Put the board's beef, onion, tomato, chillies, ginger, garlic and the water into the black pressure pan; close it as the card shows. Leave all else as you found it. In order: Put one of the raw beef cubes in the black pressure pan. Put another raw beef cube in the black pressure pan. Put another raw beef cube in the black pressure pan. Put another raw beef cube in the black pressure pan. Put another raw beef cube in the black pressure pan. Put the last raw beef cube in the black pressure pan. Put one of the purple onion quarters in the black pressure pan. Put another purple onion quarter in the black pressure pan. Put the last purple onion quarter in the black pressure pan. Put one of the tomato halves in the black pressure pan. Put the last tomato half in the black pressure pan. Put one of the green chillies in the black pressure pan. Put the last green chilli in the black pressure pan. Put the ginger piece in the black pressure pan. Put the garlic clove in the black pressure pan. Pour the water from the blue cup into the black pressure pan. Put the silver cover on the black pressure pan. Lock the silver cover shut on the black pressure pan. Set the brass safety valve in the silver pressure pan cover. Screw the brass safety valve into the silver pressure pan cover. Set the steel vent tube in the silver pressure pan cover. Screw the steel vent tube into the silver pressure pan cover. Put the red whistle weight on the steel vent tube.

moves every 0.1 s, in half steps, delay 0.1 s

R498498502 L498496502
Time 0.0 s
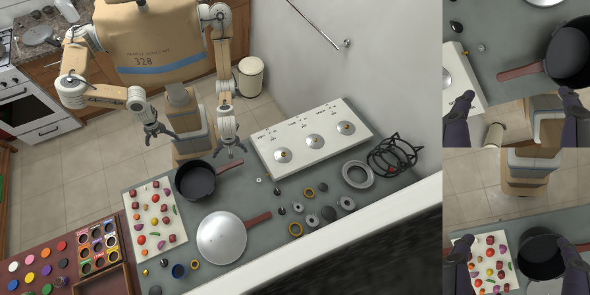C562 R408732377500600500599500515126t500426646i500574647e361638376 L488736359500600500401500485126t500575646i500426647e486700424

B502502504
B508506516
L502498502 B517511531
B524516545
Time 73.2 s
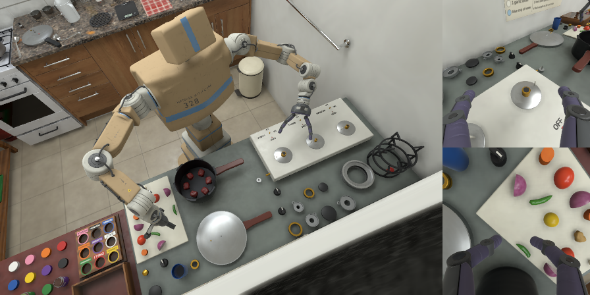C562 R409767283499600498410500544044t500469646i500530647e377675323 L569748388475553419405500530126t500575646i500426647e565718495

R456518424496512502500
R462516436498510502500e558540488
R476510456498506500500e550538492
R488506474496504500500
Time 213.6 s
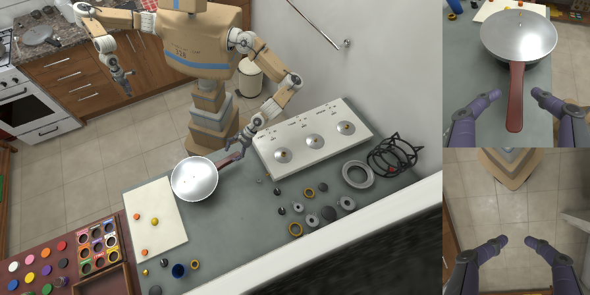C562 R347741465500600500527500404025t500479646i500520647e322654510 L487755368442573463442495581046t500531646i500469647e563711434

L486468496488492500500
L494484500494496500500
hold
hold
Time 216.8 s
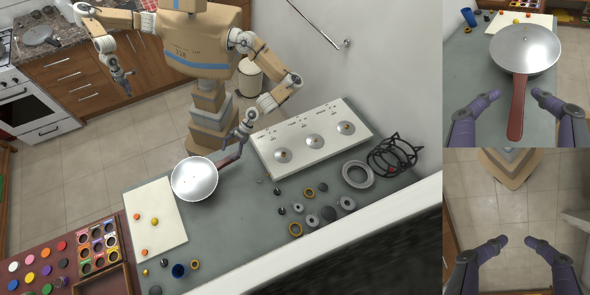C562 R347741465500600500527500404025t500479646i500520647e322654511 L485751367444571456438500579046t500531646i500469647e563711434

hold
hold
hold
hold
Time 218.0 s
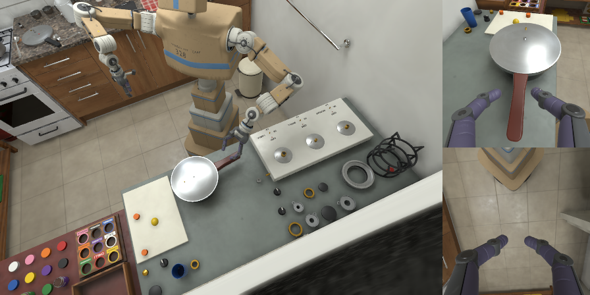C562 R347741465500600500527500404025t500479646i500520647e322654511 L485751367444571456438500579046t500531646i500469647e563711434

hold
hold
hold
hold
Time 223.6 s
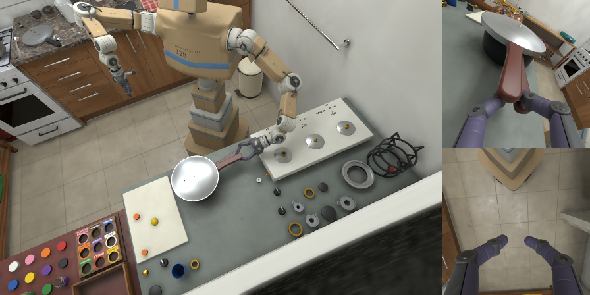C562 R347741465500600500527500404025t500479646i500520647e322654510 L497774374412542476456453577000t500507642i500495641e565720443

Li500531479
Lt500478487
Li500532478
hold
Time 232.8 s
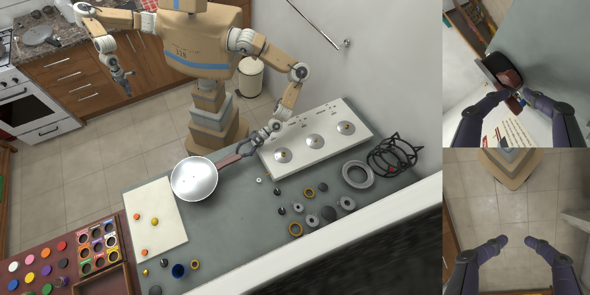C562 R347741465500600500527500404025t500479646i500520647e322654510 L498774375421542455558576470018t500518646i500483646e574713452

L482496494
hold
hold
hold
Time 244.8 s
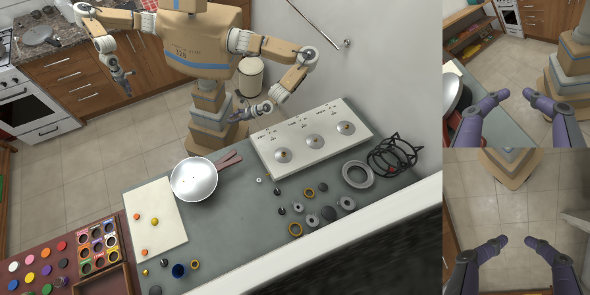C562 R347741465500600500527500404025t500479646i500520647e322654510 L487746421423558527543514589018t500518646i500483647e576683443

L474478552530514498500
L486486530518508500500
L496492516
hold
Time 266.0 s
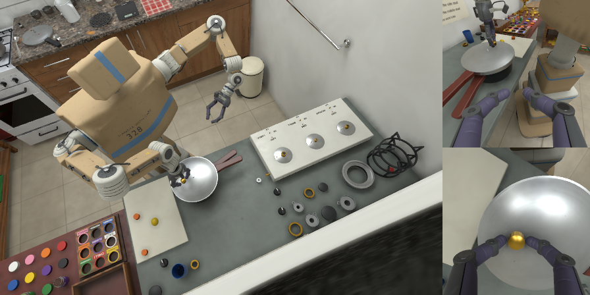C562 R429762337500600500551500586029t500477646i500522646e396664303 L464743413442553438427500568018t500518646i500483647e475679502

R498496500500396500500
R498498500500396500500
R498498500500396500500e502480516
R496498500500398500500
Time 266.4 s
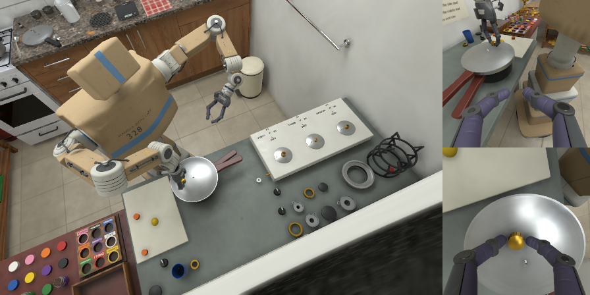C562 R429762337500600500476500597029t500477646i500522646e396660306 L464743413442553438427500568018t500518646i500483647e475678502

R496496498500396500500
R496498498500396500500
R496498500500396500500
R496498500500396500500e502480522
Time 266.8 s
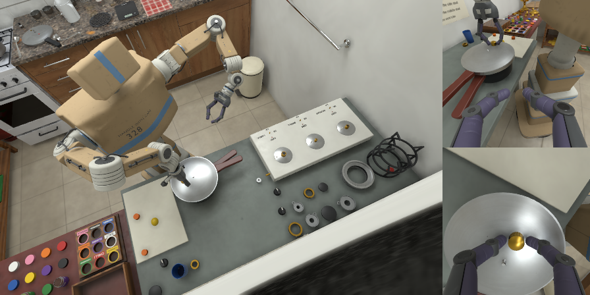C562 R429762337500600500415500553029t500477646i500522646e396657308 L464743413442553438427500568018t500518646i500483647e475678502

R498496500500396500500
R498496500500396500500
R498498500500396498500e502500502
R496498498500396498500
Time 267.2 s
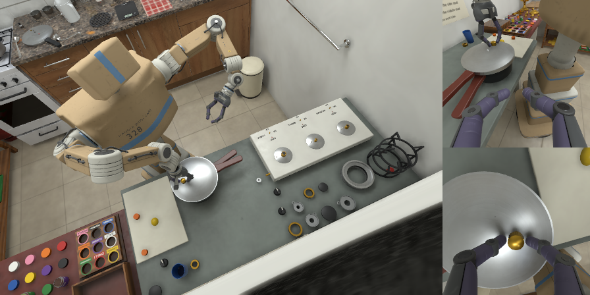C562 R429762337500600500403500478029t500477646i500522646e396653312 L464743414442553438427500568018t500518646i500483647e475678502

R496498498500396500500e502504500
R498498500500398500500
R498498500500398500500e502506500
R498496500500396500500
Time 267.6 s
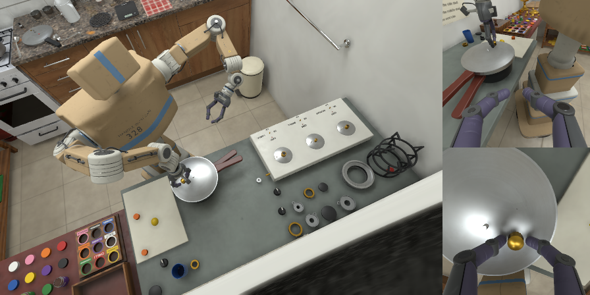C562 R429762337500600500446500416029t500477646i500522646e396653312 L464743413442553438427500568018t500518646i500483647e475678502

R498498500500402500500e502500502
R496498500500440498500
R496498500500478498500
R498498500500496500500
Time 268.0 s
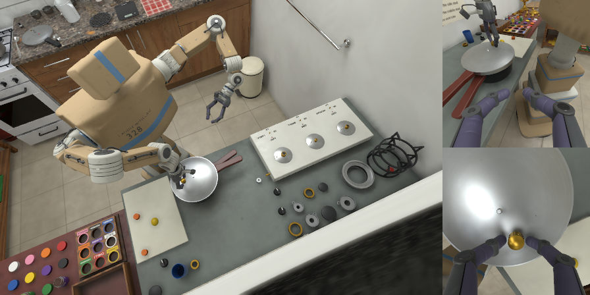C562 R429762337501600500490500401029t500477646i500522646e396653312 L464743413442553438427500568018t500518646i500483647e475678502

Rt500505500i500496500
R496498500
Rt500505500
Rt500501500i500496500
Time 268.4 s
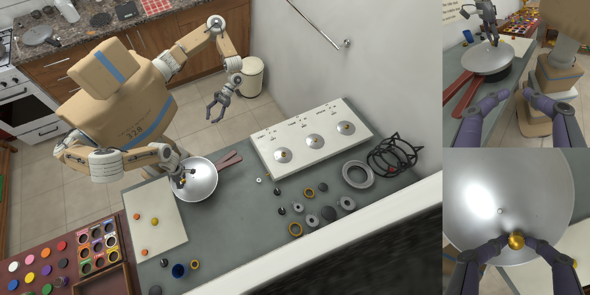C562 R429762337500600500490500401022t500481646i500519646e396653312 L464743413442553438427500568018t500518646i500483647e475678502

hold
Rt500504499i500496499
Rt500509497i500490496
Rt500514495i500483493
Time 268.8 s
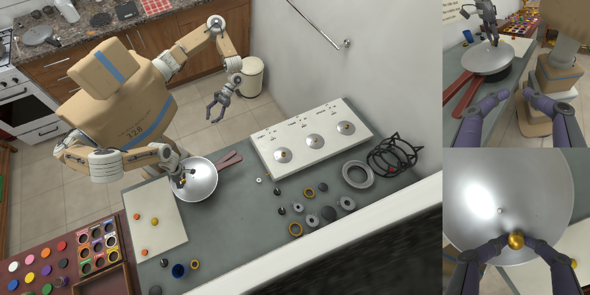C562 R429762337500600500490500401020t500481646i500518646e396653312 L464743413442553438427500568018t500518646i500483647e475678502

R498498500500506500500t500514495i500482493
R498496498500542500500t500514495
R498496498500582500500i500482493
R496496498500600498500
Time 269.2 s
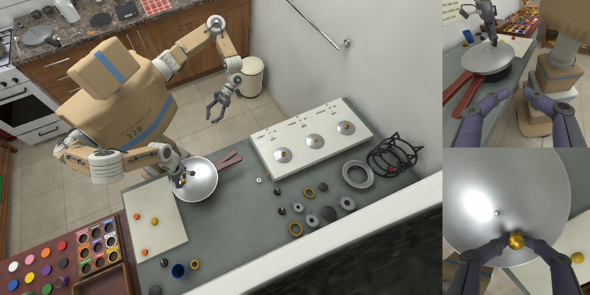C562 R429762337500600500459500409018t500483646i500517646e396655310 L464743414442553438427500568018t500518646i500483647e475678502

R496496498500600498500
R496496498500602500500
R498496498500604500500
R496496498500604500500
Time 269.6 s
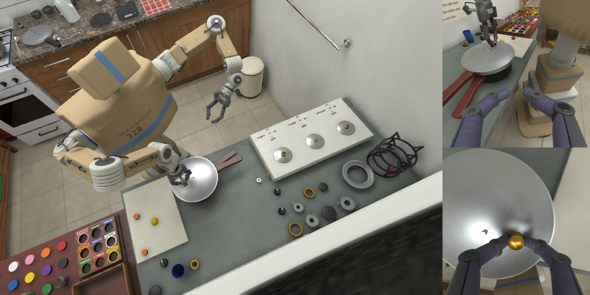C562 R429762337500600500408500461018t500482646i500517646e396659306 L464743413442553438427500568018t500518646i500483647e475678502

R496496498500604500500e502514494
R496496498500602500500
R496496498500602500500
R496496498500600500500
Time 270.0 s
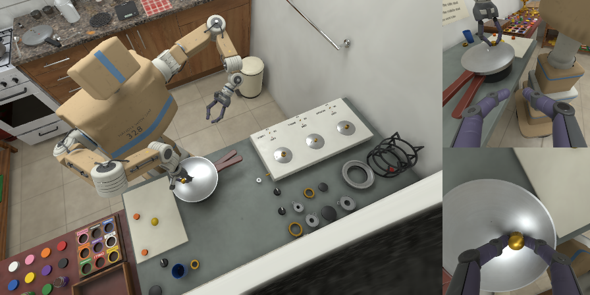C562 R429762337500600500407500537018t500482646i500517646e396663304 L464743414442553438427500568018t500518646i500483647e475678502

R496496498500602500500
R496496500500602500500
R496496500500604500500e502514498
R496496500500604500500
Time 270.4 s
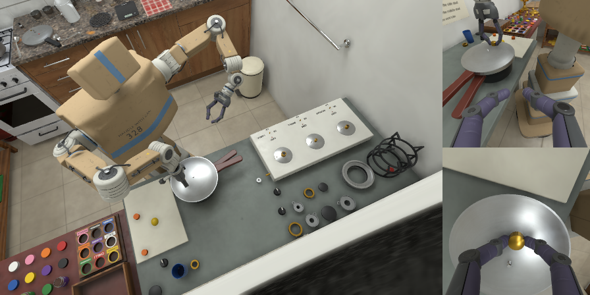C562 R429762337500600500459500591018t500483646i500517646e396667302 L464743413442553438427500568018t500518646i500483647e475679502

R496496500500600500500
R496496500500600500500e502510498
R496496500500602500500e500494500
R496496500500602500500
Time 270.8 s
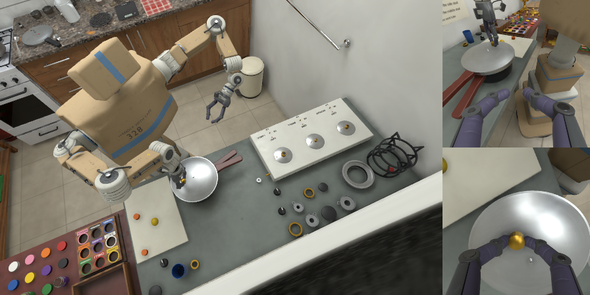C562 R429762337500600500533500594018t500483646i500517646e396669302 L464743413442553438427500568018t500518646i500483647e475679502

R496496500500602500500e500502498
R496496500502602498500e500494504
R496496500500604498500
R496496500500602500500e502508500
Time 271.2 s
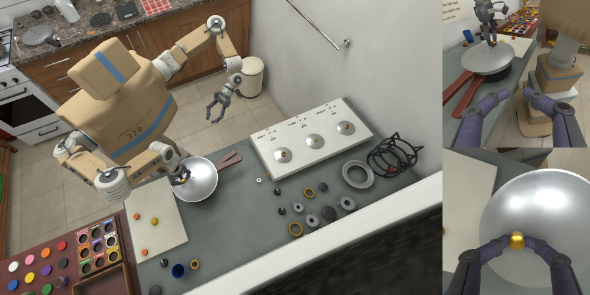C562 R429762337500600499589500545018t500483646i500517646e396669301 L464743413442553438427500568018t500518646i500483647e475679502

R496496500502596500500t500510496i500486495e502500504
R498496500500560500500t500503499i500495499
R498496500500522500500t500499500i500501500
Rt500497500i500503500
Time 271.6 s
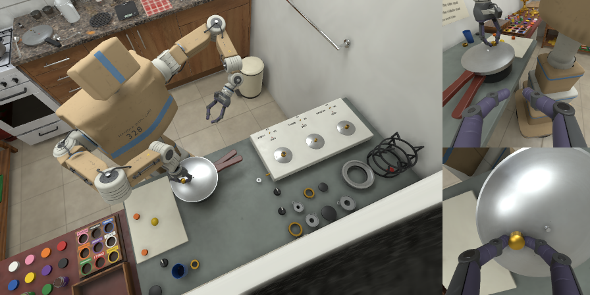C562 R429762337500600500600500501020t500482646i500518647e396669301 L464743413442553438427500568018t500518646i500483647e475678502

Rt500496500i500505500
hold
Rt500497500i500502500
hold
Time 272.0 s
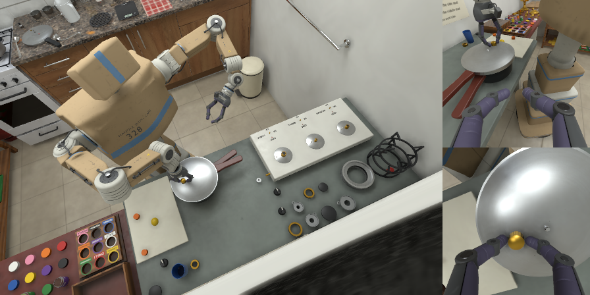C562 R429762337500600500600500501028t500478646i500523647e396669301 L464743413442553438427500568018t500518646i500483647e475678502

hold
hold
R496498500500458498500
R496498500500414498500e500482508
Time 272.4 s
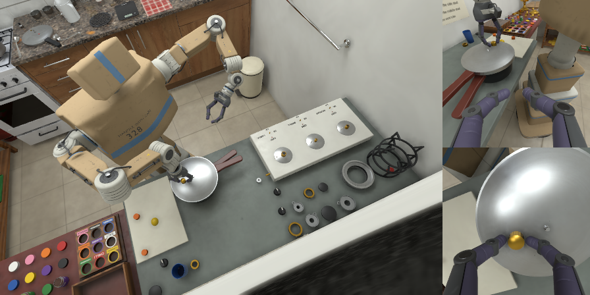C562 R429762337500600500599500512029t500477646i500522647e396668301 L464743413442553438427500568018t500518646i500483647e475678502

R496496500500396500500
R496496500500394500500
R498498500500396500500
R498498498500396500500e502482514
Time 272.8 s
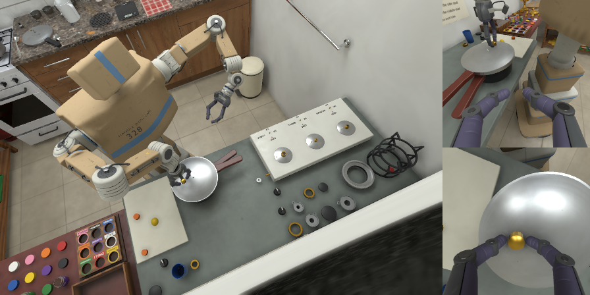C562 R429762337500600500562500578029t500477646i500522647e396664303 L464743413442553438427500568018t500518646i500483647e475678502

R498498498500396500500
R496498500500398500500
R496496500500396500500
R496498500498396500500e504482518
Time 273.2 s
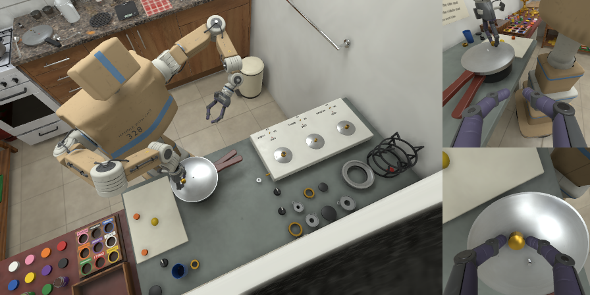C562 R429762337500600500489500599029t500477646i500522647e396661305 L464743413442553438427500568018t500518646i500483647e475679502

R496498500498396500500
R496498500500394500500
R498496500500398500500i500501500e500480516
R498498500500396500500
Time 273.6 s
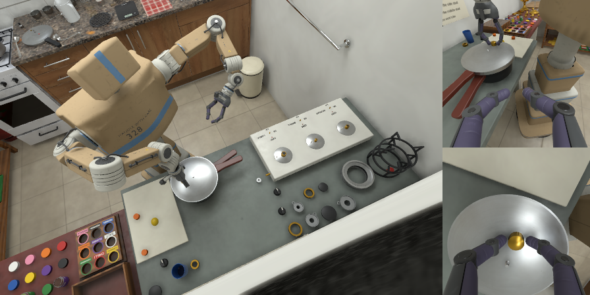C562 R429762337500600499423500563029t500477646i500523647e396656309 L464743413442553438427500568018t500518646i500483647e475678502

R498498500500396500500
R496498500500396500500
R496496500500396500500
R496496500500398500500e500494506
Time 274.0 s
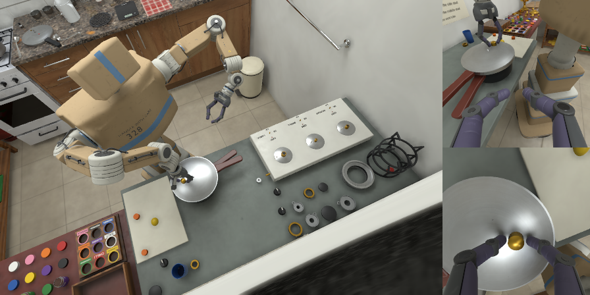C562 R429762337500600499400500490030t500477646i500523647e396653312 L464743413442553438427500568018t500518646i500483647e475678502

R498498498500398500500e500506494
R498498500500396500500
R498498500500396500500e502502500
R498498500500396500500
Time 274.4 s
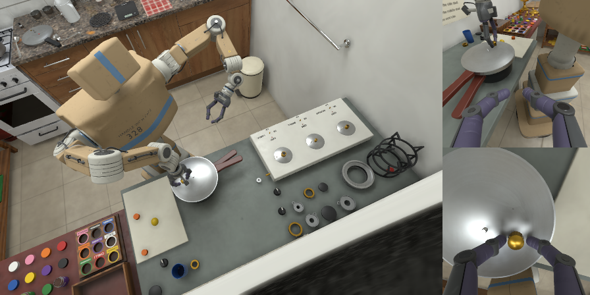C562 R429762337500600500436500423030t500477646i500523647e396653312 L464743413442553438427500568018t500518646i500483647e475678502

R498498498500398500500e502500502
R496498498500402500500e500504496
R496498500500438500500
R496498500500476500500
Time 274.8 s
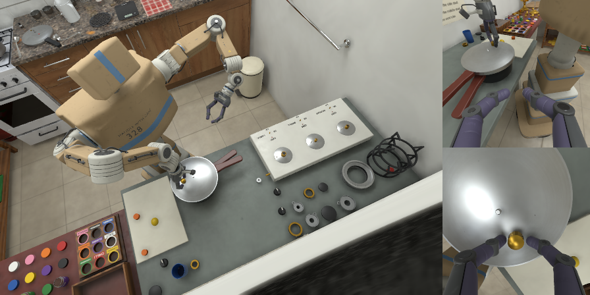C562 R429762337500600500494500400030t500477646i500523647e396653312 L464743413442553438427500568018t500518646i500483647e475678502

hold
Rt500506500i500495500
hold
Rt500506500i500495500
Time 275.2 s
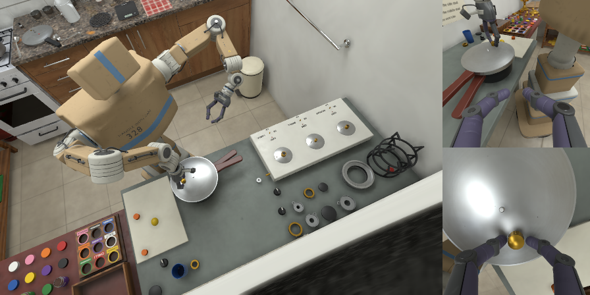C562 R429762337500600500496500400023t500480646i500520647e396653312 L464743413442553438427500568018t500518646i500483647e475678502

Rt500501500i500495500
Rt500502499i500499500
R498498498t500507497i500492497
Rt500512495i500486494
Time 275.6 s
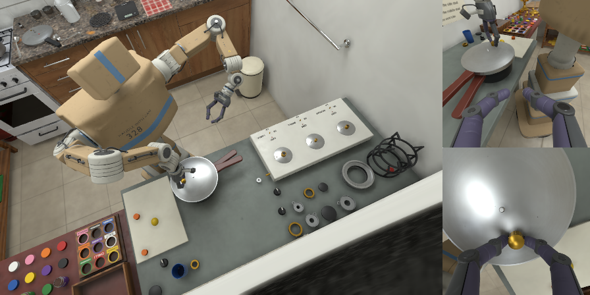C562 R429762337500600500496500400020t500481646i500518647e396653312 L464743413442553438427500568018t500518646i500483647e475678502

Rt500515494i500481492
R498496500500508498500
R498496500500542498500
R498496498500580500500
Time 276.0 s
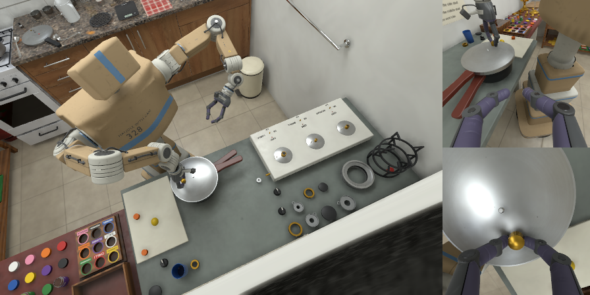C562 R429762337500600500483500401018t500482646i500517646e396654311 L464743413442553438427500568018t500518646i500483647e475678502

R498496498500600500500
R498496498500602500500
R496496498500604500500
R496496498500602498500
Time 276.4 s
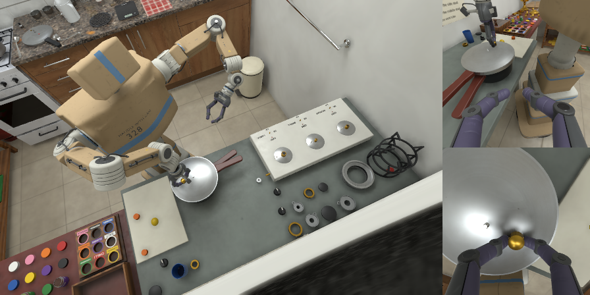C562 R429762337500600500420500440018t500482646i500517646e396659307 L464743413442553438427500568018t500518646i500483647e475678502

R496496498500602498500
R496496498500602500500e502514494
R496496498500602500500
R496496498500604500500
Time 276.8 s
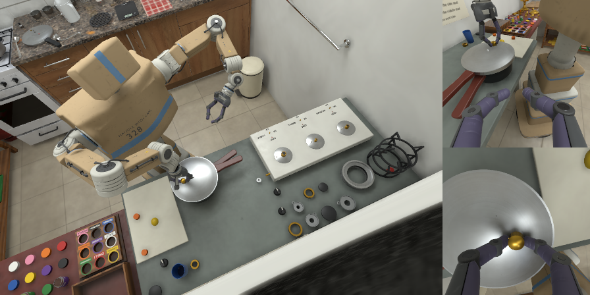C562 R429762337501600500401501512018t500482646i500517646e396662304 L464743414442553438427500568018t500518646i500483647e475678502

R496496498500604500500
R496496498500602500500
R496496498500600500500e502514496
R496496498500602500500
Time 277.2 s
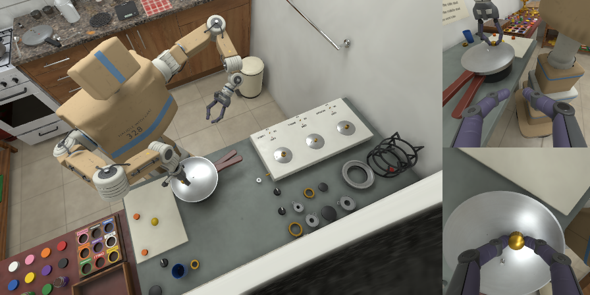C562 R429762337501600500437501577018t500483646i500517646e396666302 L464743413442553438427500568018t500518646i500483647e475678502

R496496498500602500500
R496496500500604500500
R496496500500602500500e502502502
R496496500502604500500e500496502
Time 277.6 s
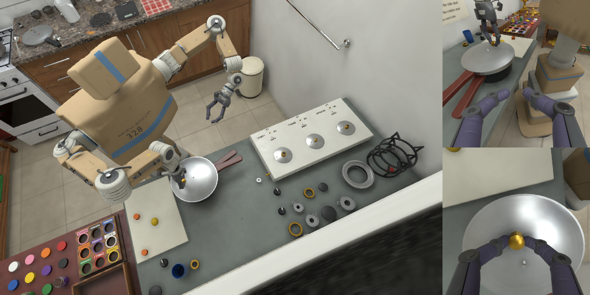C562 R429762337500600499509501600018t500483646i500517646e396669301 L464743413442553438427500568018t500518646i500483647e475678502

R496496500500600500500
R496496500500604500500e502496504
R496496500500604500500
R496496500500604498500e500504498
